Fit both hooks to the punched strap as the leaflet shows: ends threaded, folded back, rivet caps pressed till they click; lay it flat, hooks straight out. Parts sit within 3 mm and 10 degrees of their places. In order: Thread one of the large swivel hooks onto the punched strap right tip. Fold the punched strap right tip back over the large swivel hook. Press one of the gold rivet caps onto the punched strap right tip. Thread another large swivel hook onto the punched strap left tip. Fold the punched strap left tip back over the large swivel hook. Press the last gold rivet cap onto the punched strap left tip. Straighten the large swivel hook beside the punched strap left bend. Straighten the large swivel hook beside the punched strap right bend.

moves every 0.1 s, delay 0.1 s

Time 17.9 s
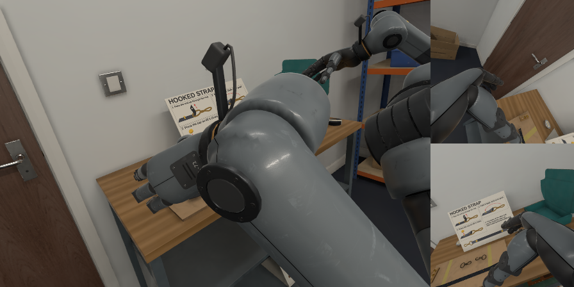C523 R574546449421559483484506598096t517487622i529606624m506607625r482607621e693560445 L477547332481540589588467534096t517513622i529394624m506393625r482393621e558590267

hold
B500500505
B500500519
L500500499 B500500538
R499500499 B500500555
R498500498 B500500563
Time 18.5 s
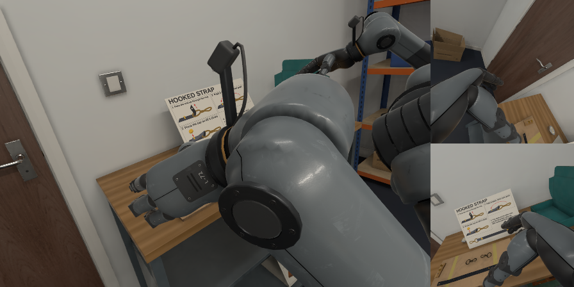C523 R566546445423559477477506597096t517487622i529606623m506607625r482607621e687560449 L478547322474540588586468540096t517513622i529394624m506393625r482393621e562590264

L500500498 B500500564
B500500560
B500500550
L500500501 B500500534
L500500502 B500500515
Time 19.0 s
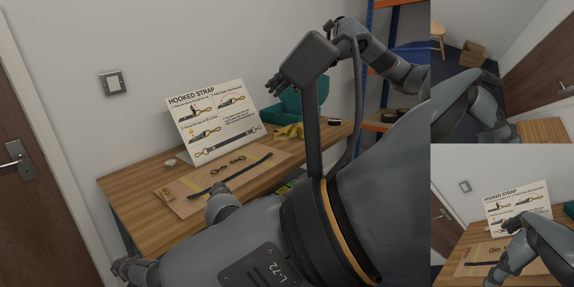C523 R544546431429559461456506590096t517487622i529606624m506607625r482607621e660559461 L485547291456540580575467558096t517513622i529394623m506393625r482393621e580590253

R501500502 L500500503
hold
hold
hold
L499500499
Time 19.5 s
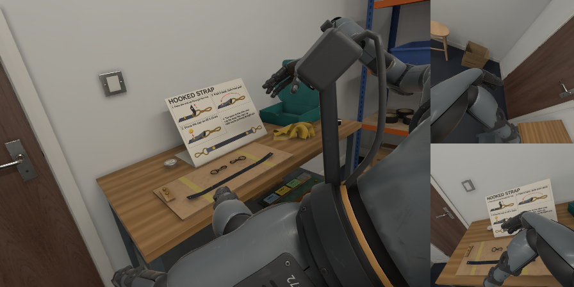C523 R543546430430559460455506589096t517487622i529606623m506607625r482607621e657560462 L486547290455540580574468559096t517513622i529394623m506393625r482393621e582590252

hold
hold
hold
Lm500504500
Lm500524498r501516502
Lm500550481r504543493
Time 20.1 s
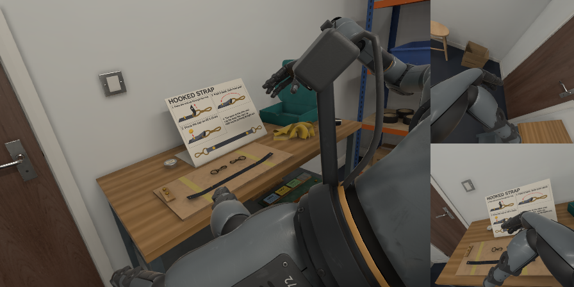C523 R543546430430559460455506589096t517487622i529606623m506607625r482607621e657560462 L486547290455540580574467559096t517513622i529394623m506396625r482394621e582589252

Li500501500m500554457r505561466
Lm500533458r503546449
Lm500512475r501521460
hold
Lm500501495r500501493
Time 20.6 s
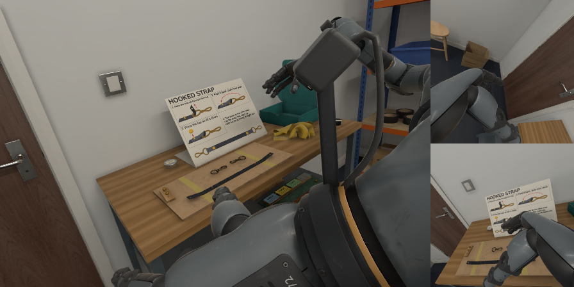C523 R543546430430559460455506589096t517487622i529606623m506607625r482607621e657560462 L486547290455540580574467559071t517513622i529395624m506456579r487460573e582589252

Lr500499495
Rm500496500
Rm500476498r501485501
Rm500450481r504457493
Ri500499500m500446457r505439466
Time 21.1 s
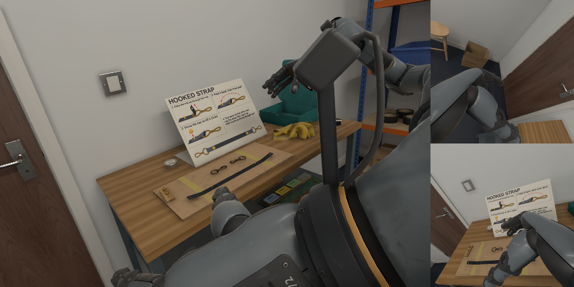C523 R543546430430559460455506589094t517487622i529606623m506590624r483596622e657560462 L486547290455540580574467559071t517513622i529395624m506456575r487460567e582589252

Rm500467458r503453449
Rm500488475r501479459
hold
Rm500499495r500499494
Rr500501496
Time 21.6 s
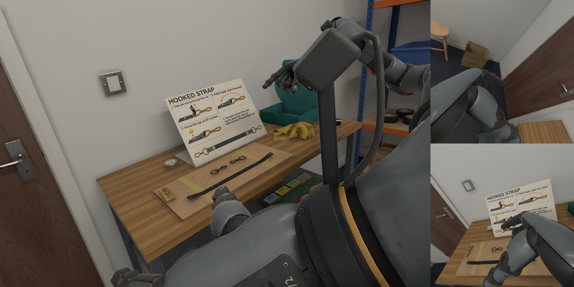C523 R543546430430559460455506589071t517487622i529605624m506544579r487539570e657560462 L486547290455540580574467559071t517513622i529395624m506456575r487460567e582589252

R500500499499500500500
R500500495497499501500
R499499490493498501500e499500500
R499498484488497501500e500498501
R499496479483497502500e501499501
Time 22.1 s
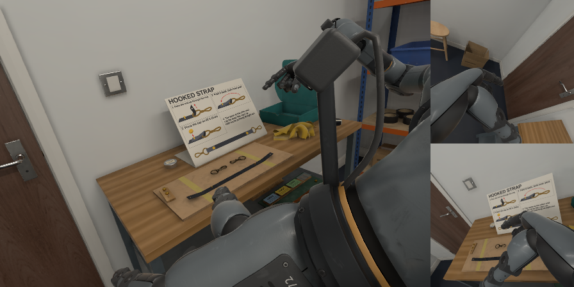C523 R543545427430555455453513588071t517487622i529605624m506544575r487540567e657560462 L486547290455540580574467559071t517513622i529395624m506456575r487460567e582589252

R500494474478496502500e499501500
R501492469473495501500e498501500
R502489467468495500500e498501500
R504484466464495499500e499503500
R505480466459495497500e499503500
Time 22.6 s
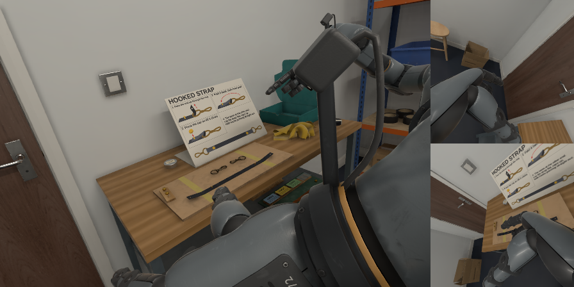C523 R543540410433525430447551568071t517487622i529605624m506544575r487540567e656560462 L486547290455540580574467559071t517513622i529395624m506456575r487460567e582590252

R506475468454496494500e497502500
R506471473450496491500e498502500
R505467478446496487500e497502500
R503465486443497484500e497504500
R501465495441497480500e496504499
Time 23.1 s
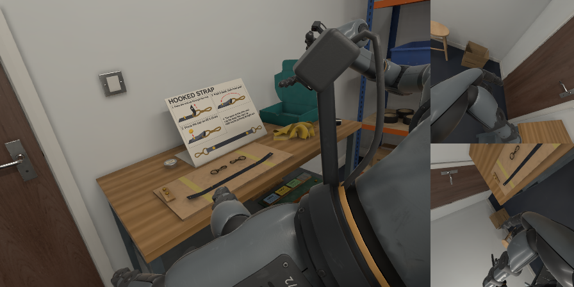C523 R546522395436466431458591495071t517487622i529605624m506544575r487540567e655560462 L486547290455540580574467559071t517513622i529395624m506456575r487460567e582589252

R496464504439497477500e495504500
R490465513437498474500e494502501
R482469523435499473500e493500501
R473474533433501472500e492498502
R465483542433503471500e488495502
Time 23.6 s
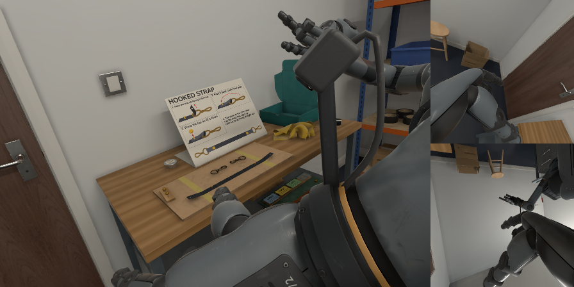C523 R539504404414451488492536407071t517487622i529605624m506544575r487540567e652559463 L486547290455540580574467559071t517513622i529395624m506456575r487460567e582590252

R460496548434506470500
R458511550436509469500
R460526549438511469500
R464538547440514469500
R470549543444517470500
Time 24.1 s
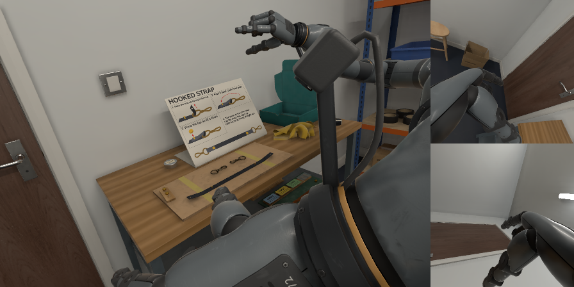C523 R518511431406520527467434433071t517487622i529605624m506544575r487540567e646554465 L486547290455540580574468559071t517513622i529395624m506456575r487460567e582589252

R478557536448519470500
R487561530452521471500e489490501
R495562525457522472500e493486502
R503561521462523473500e492489501
R510557515468523474500e494489501
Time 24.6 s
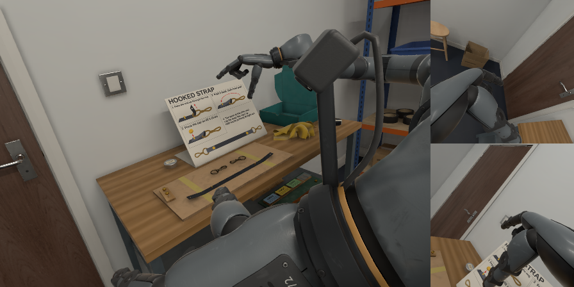C523 R512546448442581508422442521071t517487622i529605624m506544575r487540567e641549466 L486548290455540580574468559071t517513622i529395624m506456575r487460567e582590252

R515551510473523476500e495487501
R518545508478522478500e493492500
R519537505482519480500e494492500 Le501499501
R519532503486517482500e494493500
R518526503489515484500e495494500 Le498501498
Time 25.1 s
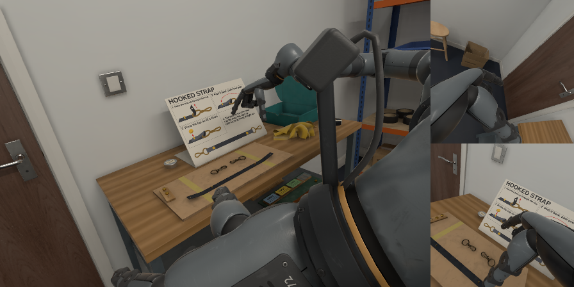C523 R522571452477596483428494569071t517487622i529605624m506544575r487540567e639544466 L486548290455540580574468558071t517513622i529395624m506456575r487460567e582589252

R515518501492512488500e496492501
R512513501495508491500
R508507500497505494500
hold
hold
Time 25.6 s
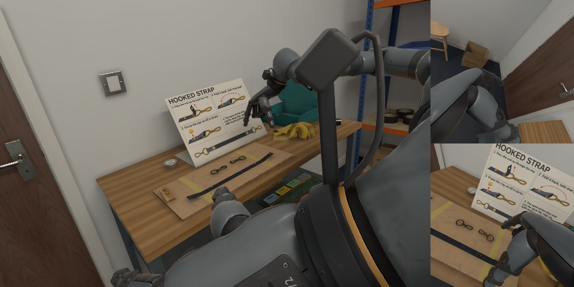C523 R529579452490596475442515580071t517487622i529605624m506544575r487540567e637542466 L486547290455540580574467559071t517513622i529395624m506456575r487460567e582590252

hold
R500502500t500505502i499490502 L499500506497505501500t500495502i499510502
R500503500t500511502i499484500 L498500512494509502500t500489502i498516500
R500504500t500511501i499485497 L496500518493512503500t500489501i499515497
R500503500t500510500i500494498 L495501522492514504500t500490500i499511491
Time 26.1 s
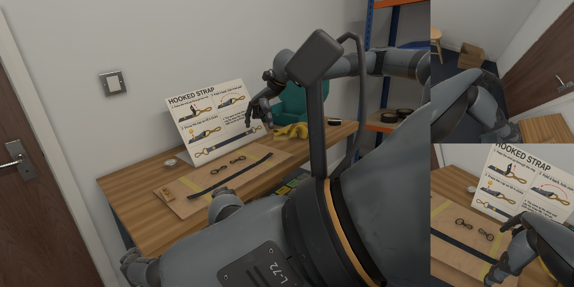C523 R529580452490596475442515580056t517495624i528591624m506544575r487540567e637542466 L485548293461544581580472553056t517505624i528409625m506456575r487460567e580589251

R500503500t500509495i500498497 L492502527492514504500t500491495i499511485
R500504500t500504500i500495498m500500499 L490503533492514503500t500488488i499509488
R500504500t500499500i500499499m500499500 L489504539492514503500t500488485i500504494
R500504500t500502499i500499500 L488506543492513504500t500492494
R500505500t500503497i500502500 L490508546492512503500t500497502i500505499m500500498r500500498
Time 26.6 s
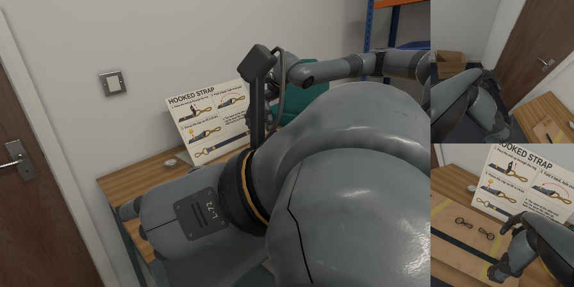C523 R529582452490596475442515580045t517503623i527585621m506544575r487540567e637543466 L481550312481555581593484533031t517487611i527423609m506456575r487460567e569586248

R500505500t500502497 L492508547493511503500t500498497i500501500m500501500r500501500
R500505500m500501500 L494509548494510503500t500498498i500502499m500500499r500500499
R500505500 L496511549495510503500t500502497i500498500m500500501r500500501
R500505500 L499512548495510502500i500499500
R500506500 L502512548495509502500t500498500i500503500m500500499r500500499
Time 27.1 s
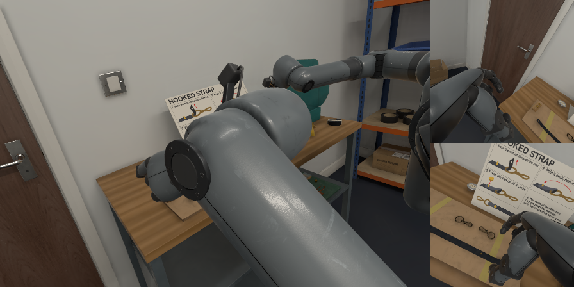C523 R529585452490596475442515580043t517506620i527587621m506544575r487540567e637544466 L478557338494564576599492514028t517485610i527425608m506456575r487460566e551578246

R500506500 L504513547495509503500t500493499i499507498m500500497r500500497
R500506501 L505513547495509503500t500499498i500499500m500500501r500500501
R500506501500500499500 L508514547495509502500t500501498m500500502r500500502
R500507500 L510515547495509502500e464476514
R500506500 L512516547495509502500e464473517
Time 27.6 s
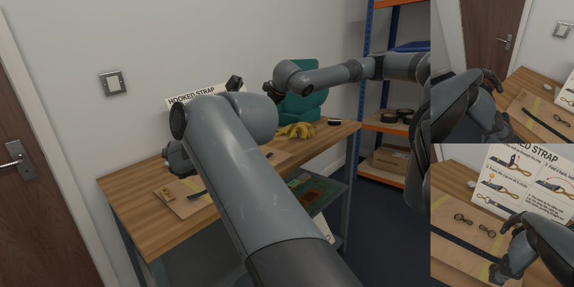C523 R529588452491596475442515580043t517506620i527587621m506544575r487540567e637546466 L482565363504572569600497497026t517483608i527425608m506456575r487460567e532566250

R501505500 L514516547495509502500e463467522
R501505500 L516516545495510503500e466465523
R500505500 L517516542495510503500e468475530
R500504500 L517517541494510502500e468499537
R500504500 L518518542494511502500e470518543
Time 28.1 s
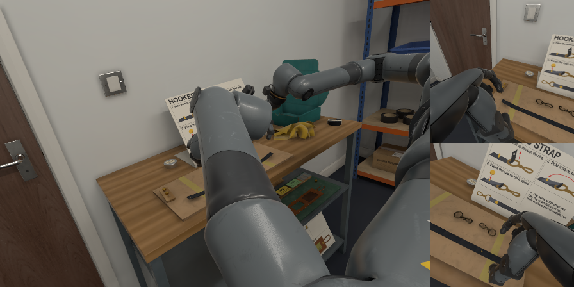C523 R529591452491596475442515580043t517506620i527587621m506544575r487540567e637547466 L490575386512580559598500479027t517484608i527424608m506456575r487460567e513550262

R500504500 L520518543494512503500e475527547
R500504500 L522519543493513503500e479527548
R500503500 L522520541492514503500e484524549
R500503500 L521520539492514503500
R500502500 L520520537492515503500
